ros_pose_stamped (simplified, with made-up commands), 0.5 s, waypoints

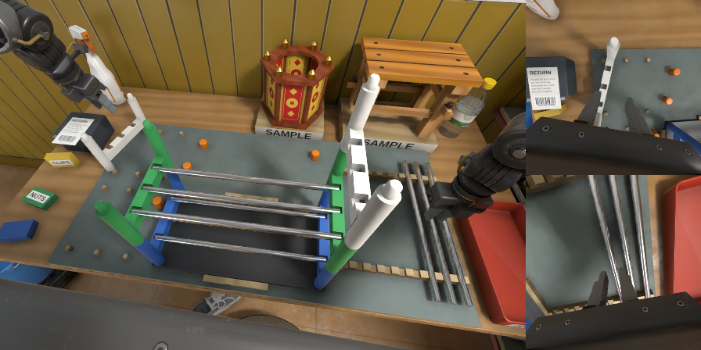R 483 -388 116, 0 0 -100, 1 -100 0, 20. L 649 565 222, 26 -7 -96, -24 -97 1, 43. Base. Head 9 54. Camera 122 11 716, 58 9 -81, 15 -99 0
right_pose: {position: {x: 0.4827, y: -0.3883, z: 0.1163}, orientation: {x: 1.000, y: 0.006, z: -0.001, w: 0.001}}
right_gripper: {position: 0.0201}
left_pose: {position: {x: 0.6493, y: 0.5652, z: 0.2224}, orientation: {x: 0.984, y: -0.117, z: 0.136, w: 0.021}}
left_gripper: {position: 0.0433}
base: {forward: 0.0000, left: 0.0000, turn_left: 0.000}
head: {pan: 0.150, tilt: 0.950}

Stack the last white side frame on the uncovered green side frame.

right_pose: {position: {x: 0.4828, y: -0.3885, z: 0.1160}, orientation: {x: 1.000, y: 0.006, z: -0.001, w: 0.001}}
left_pose: {position: {x: 0.6599, y: 0.5851, z: 0.2151}, orientation: {x: 0.982, y: -0.121, z: 0.147, w: 0.015}}
